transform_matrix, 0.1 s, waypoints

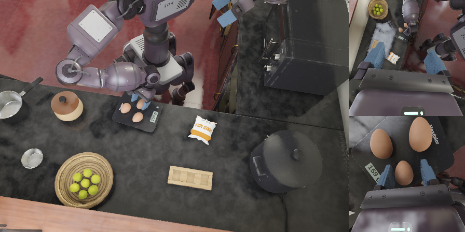R 419 -359 48, 14 -50 -86, -96 -26 0, 60. L 518 -70 556, -27 -70 -66, -83 52 -21, 94. Camera 953 -621 1157, -31 30 -90, 58 81 7
right matrix: 0.226 -0.964 0.137 0.419 -0.826 -0.265 -0.497 -0.359 0.516 -0.001 -0.857 0.048; gripper: 0.060
left matrix: -0.493 -0.826 -0.274 0.518 -0.490 0.523 -0.697 -0.070 0.719 -0.209 -0.662 0.556; gripper: 0.094

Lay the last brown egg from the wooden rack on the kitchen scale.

right matrix: 0.226 -0.964 0.138 0.424 -0.826 -0.265 -0.498 -0.351 0.516 -0.001 -0.856 0.076
left matrix: -0.493 -0.827 -0.271 0.518 -0.492 0.522 -0.697 -0.070 0.717 -0.211 -0.664 0.556
